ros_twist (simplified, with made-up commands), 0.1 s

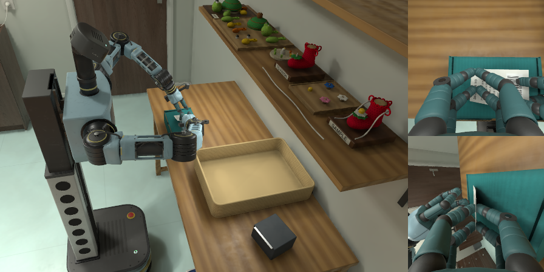R 459 158 117, -2 89 -45, 1 -45 -89, 0, tips 19 -6 130, 19 6 130, -19 5 130, -19 -6 130. L 473 246 121, 47 1 -88, 2 -100 0, 0, tips 19 5 131, 19 -8 130, -19 -6 131, -19 7 131. Base. Camera 148 -1050 1070, 25 72 -64, 96 -27 7

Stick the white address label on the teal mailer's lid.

right_twist: {linear: {x: -0.002, y: -0.015, z: -0.037}, angular: {x: -0.49, y: 0.00, z: 0.01}}
right_gripper: {position: 0.000}
right_thumb: {thumb_x: 0.000, thumb_y: 0.000, thumb_z: 0.000}
right_index: {index_x: 0.000, index_y: 0.000, index_z: 0.000}
right_middle: {middle_x: 0.000, middle_y: 0.000, middle_z: 0.000}
right_ring: {ring_x: 0.000, ring_y: 0.000, ring_z: 0.000}
left_twist: {linear: {x: -0.003, y: 0.001, z: -0.047}, angular: {x: 0.00, y: 0.00, z: 0.00}}
left_gripper: {position: 0.000}
left_thumb: {thumb_x: 0.000, thumb_y: 0.000, thumb_z: 0.000}
left_index: {index_x: 0.000, index_y: 0.000, index_z: 0.000}
left_middle: {middle_x: 0.000, middle_y: 0.000, middle_z: 0.000}
left_ring: {ring_x: 0.000, ring_y: 0.000, ring_z: 0.000}
cmd_vel: {linear: {x: 0.000, y: 0.000}, angular: {z: 0.00}}
